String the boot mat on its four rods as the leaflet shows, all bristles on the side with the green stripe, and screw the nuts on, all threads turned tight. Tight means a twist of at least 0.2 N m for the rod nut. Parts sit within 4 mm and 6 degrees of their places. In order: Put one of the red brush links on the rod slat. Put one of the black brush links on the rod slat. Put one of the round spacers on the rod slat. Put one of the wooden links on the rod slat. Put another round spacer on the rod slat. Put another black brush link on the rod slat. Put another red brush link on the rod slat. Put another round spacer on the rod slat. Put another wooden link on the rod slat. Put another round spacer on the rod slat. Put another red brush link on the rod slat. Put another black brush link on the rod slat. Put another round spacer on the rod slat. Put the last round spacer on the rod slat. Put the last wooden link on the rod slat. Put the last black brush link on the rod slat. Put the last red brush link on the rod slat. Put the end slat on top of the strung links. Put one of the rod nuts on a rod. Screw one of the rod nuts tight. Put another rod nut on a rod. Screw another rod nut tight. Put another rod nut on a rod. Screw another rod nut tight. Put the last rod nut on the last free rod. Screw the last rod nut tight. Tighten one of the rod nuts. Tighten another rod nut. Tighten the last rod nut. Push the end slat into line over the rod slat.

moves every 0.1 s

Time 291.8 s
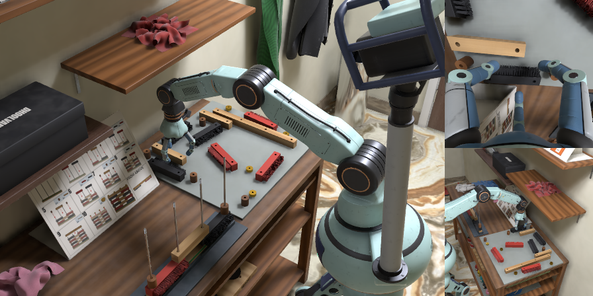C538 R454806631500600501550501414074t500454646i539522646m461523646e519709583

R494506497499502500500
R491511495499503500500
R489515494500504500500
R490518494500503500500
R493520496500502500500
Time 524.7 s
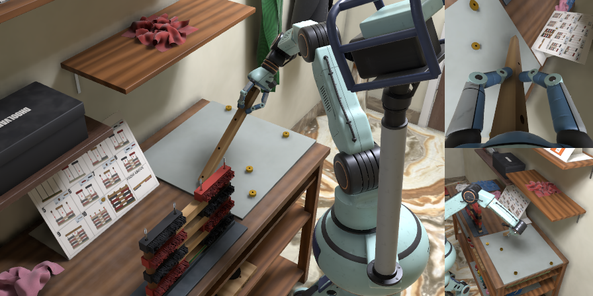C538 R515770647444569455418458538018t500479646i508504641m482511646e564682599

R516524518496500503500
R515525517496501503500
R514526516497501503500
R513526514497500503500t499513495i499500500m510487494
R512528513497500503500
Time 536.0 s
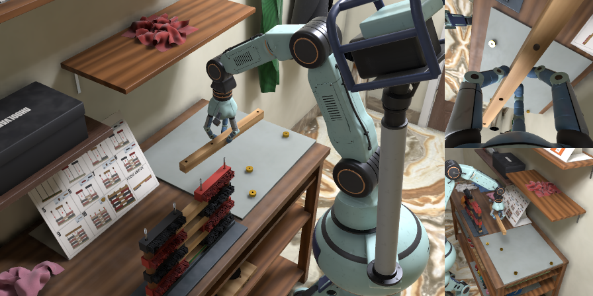C538 R496767604500600501425500566030t500473646i519511645m482511645e554660555

R486469450499498499500
R486470448
R487472447499498500500
R488473447499498500500
R489475446499498500500
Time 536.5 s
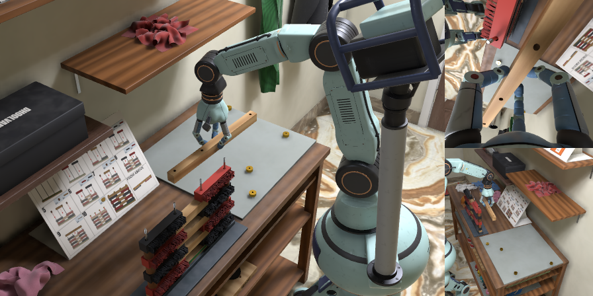C538 R489751575501600501423500564030t500473646i519511645m481511645e562655542

R490477445499498500500
R491479443499498500500
R492482442499498500500
R494485441499498500500
R496488440499498500500
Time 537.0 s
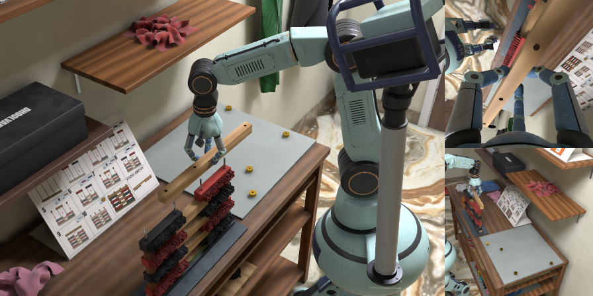C538 R485740541500600501420500560030t500473646i519511645m482511645e568653536

R497491440499498500500
R498493440498498500500
R498496444498498500500
R499498450
R499499464499499500500
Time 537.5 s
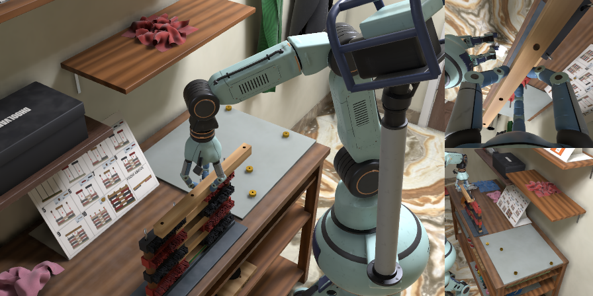C538 R484737511500600501419500558030t500473646i519511645m482511645e566653533

R499500479
R500500490
hold
hold
hold
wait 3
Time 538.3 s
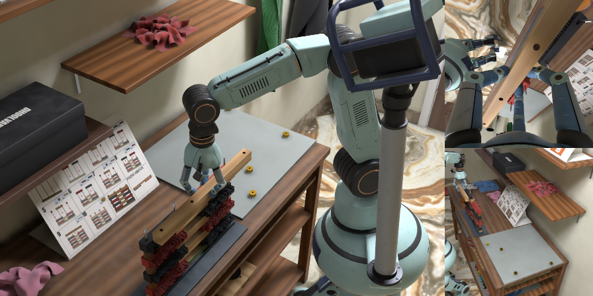C538 R484737507500600500418500558030t500473646i519511645m482511645e565654532

R497501504
R494502508
R490504514
R486506520
R483508524499500501500
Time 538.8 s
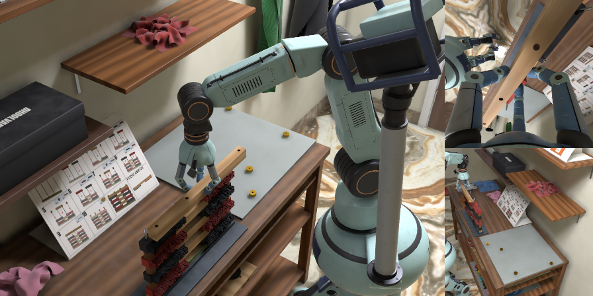C538 R480739513500600500418500558030t500473646i519511645m482511645e562655532

R482509525
R483509524
R485509521
R490509514
R495509508
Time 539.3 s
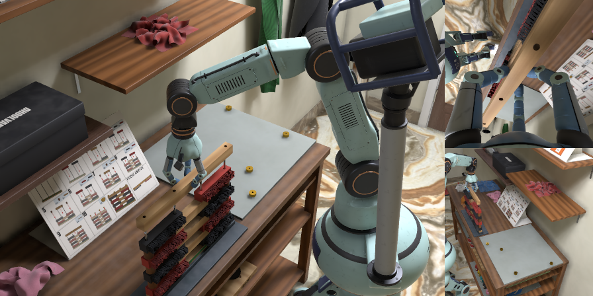C538 R472744524500600499418501557030t500473646i519511645m482511645e555657533

R498507503
R499505501
hold
hold
hold
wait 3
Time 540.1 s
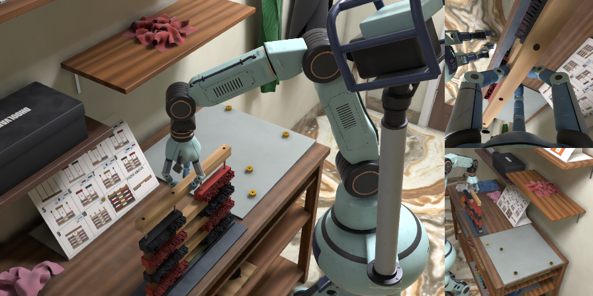C538 R471747526500600499418500557030t500473646i519511645m482511645e554658533

R501500499499499500500
R501501499498499499500
R501502500498500499500
R500504500
R500504500
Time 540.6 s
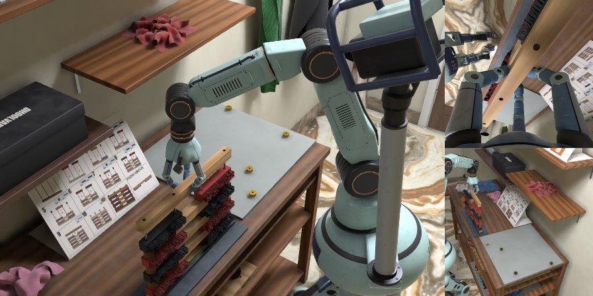C538 R471749525500600497418502557030t500473646i519511645m482511645e553658534

R500504500
hold
R500501500
hold
hold
hold
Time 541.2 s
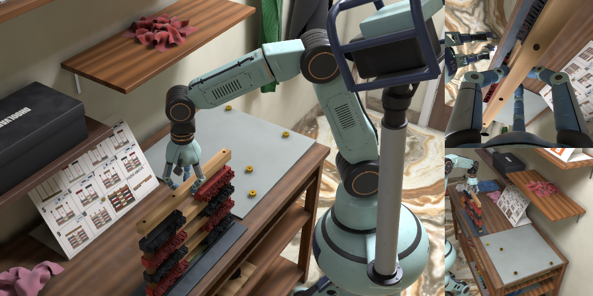C538 R471750525500600497418502557030t500473646i519511645m482511645e553658534

R500504500
R500511500
R500516500
R500517500
R500513500
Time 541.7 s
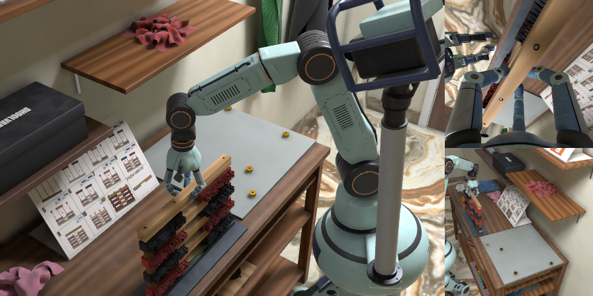C538 R471756525500600497418502557030t500473646i519511645m482511645e551659534

R500507500
hold
hold
hold
R501500500t500505499i500497500m500497500
Rt500499500i499500500m501500500
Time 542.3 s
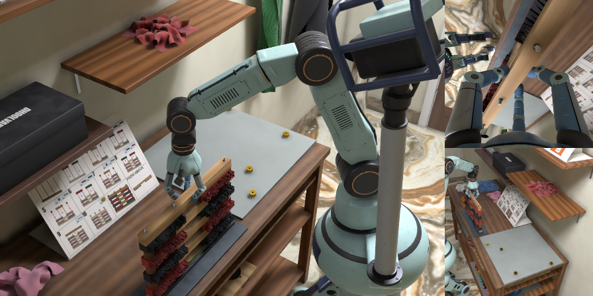C538 R471759525500600497418502557030t500473647i519511645m482511645e550659533

Rt500498500i502501500m498501500
Rt500496500i504502500m496502500
Rt500495499i508504500m492504500
Ri508504501m492504501
Rt500498500
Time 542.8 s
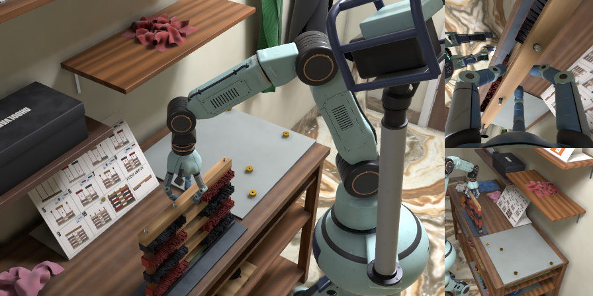C538 R471758525500600497418502557046t500467646i526515646m474515645e550659533

hold
Rm498501501
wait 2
Rt500498501i503502501m497501501
Rt500486504i513507504m487507504
Rt500470504i528516504m472516504
Rt500462500i535520500m466520500
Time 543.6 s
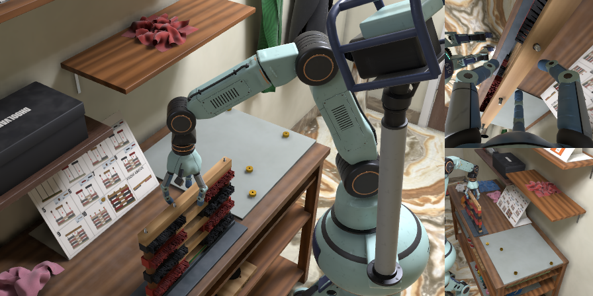C538 R471759525500600497418502557090t500446651i545526651m454526651e550659533

Rt500468497i532518496m469518496
Rt500480496
Rt500488497
hold
hold
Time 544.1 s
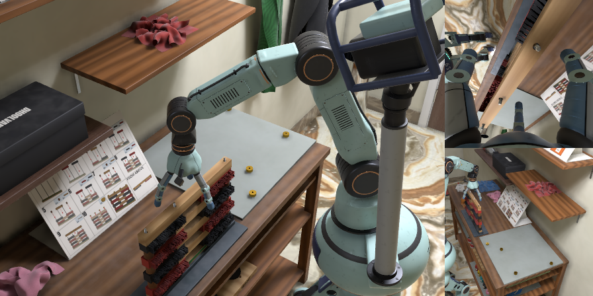C538 R471759525500600497418502557142t500417647i571541646m430540647e550659533

Rt500500499
R500496500t500514500i489494500m510494500
R500489500m511494500
R502479503t500512500i490494500m510494500
R505469508500499500500t500507500i491495500m509495500
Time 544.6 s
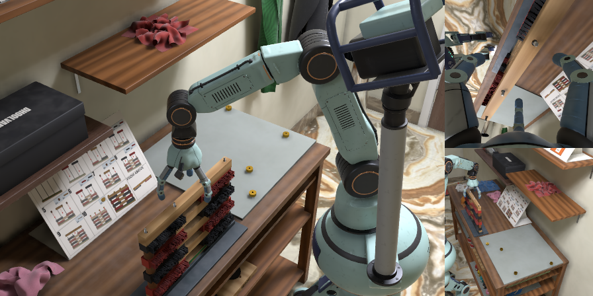C538 R472752526500600497418502557121t500432647i559534647m441534647e552658534

R510468518500496500500t500505500i490494500m510495500
R518478531500494500500t500505500i490494500m510495500
R524490542500493500500t500505500i490495500m509495500
R528502548501491500500t500507500i490494500m510494500
R529512550501490500500t500508500i490494500m510494500
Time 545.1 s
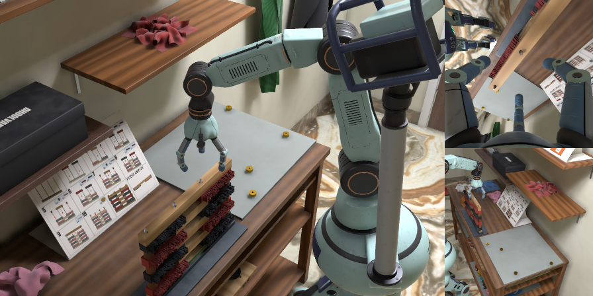C538 R483745547500600496411502545092t500441647i545526647m455526647e564654537

R529517551501490500500t500509500i490494497m510494498
R528520551501491500500t500509500i490494493m510494493
R528523550502491500500t500508500i490494489m510494489
R528526549502491500500t500508500i489494489m511494488
R527526548501490500500t500511493i490495492m510494492
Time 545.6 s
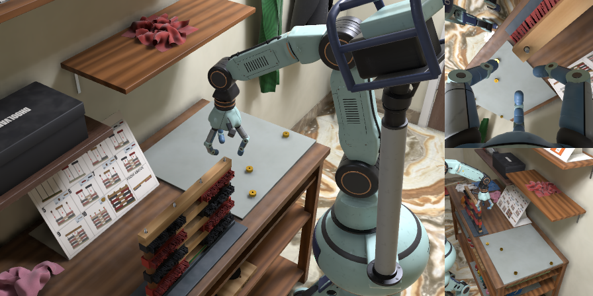C538 R499757574500600497404501528058t500454647i528516635m472517635e568653540

R526527549501490500500t500512490i497498496m503498496
R526528549502491500500t500512488i498499499m502498499
R527528549502491500500t500512491i498499499m502499499
R527528548502490500500t500507498
R527528548502490500500t500499504i494497498m506497498
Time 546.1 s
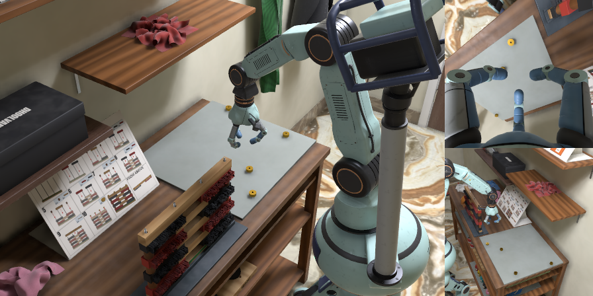C538 R512770598500600497401500511040t500471634i524514632m476514633e562656550

R527528549501491499500t500496502i499500500m501499500
R527528550501491499500t500500497
R527528549502490500500t500504496i502501501m498501501
R527528548502490500500t500504497
R527527549502491500500t500503499
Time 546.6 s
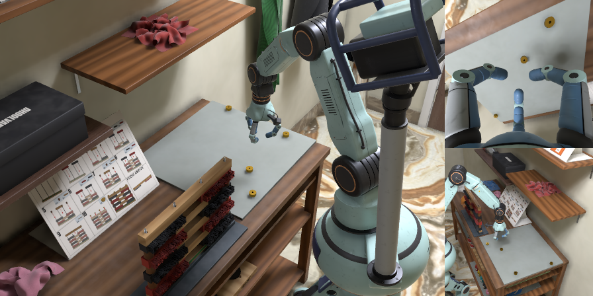C538 R529787627500600498400500491039t500471633i523514633m477513633e557663569

R528527550501491500500
R528527550501490500500
R528527549502490500500
R527527549502490500500
R527526549501491499500
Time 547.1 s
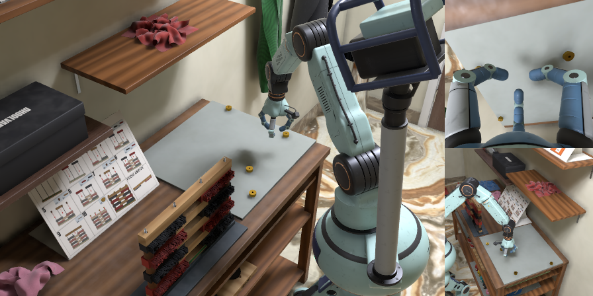C538 R544801654500600499404499473038t500473633i523514633m477513633e559677591

R527527549501491499500
R526527547502491500500
R524525543502491500500
R519520535501493500500
R512514523501496500500
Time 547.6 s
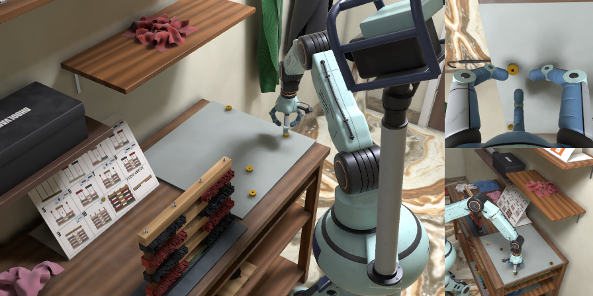C538 R557813677500600499409500459038t500473633i523514633m477513633e565694609

R506508512501498500500
R502504505
hold
hold
hold
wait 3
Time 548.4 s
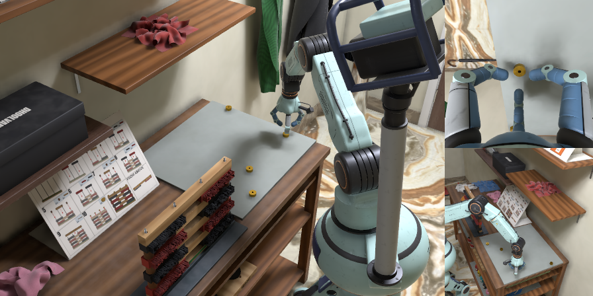C538 R558815679500600500409500458038t500473633i523514633m477513633e566697612

R500504499
R500510499
R500516499
R500519500501499500500
R500516500
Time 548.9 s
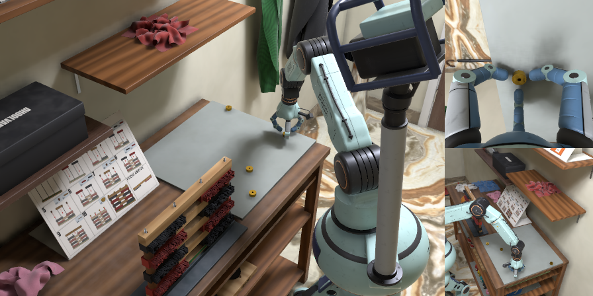C538 R558821679500600500410500457038t500473633i523514633m477513633e566700613

R500510500500500500500
hold
hold
hold
R500501500
R500502500
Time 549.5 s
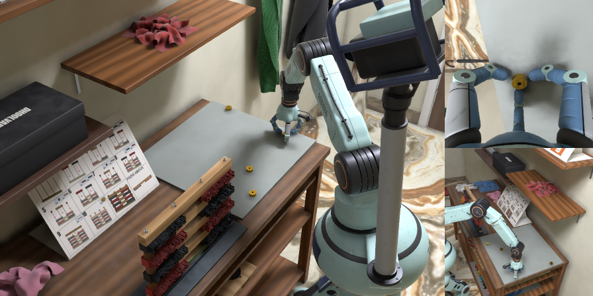C538 R558824679500600500410500457038t500473633i523514633m477513633e565702614

R500502500
R500502500
R500502499
R500502499
R500502500
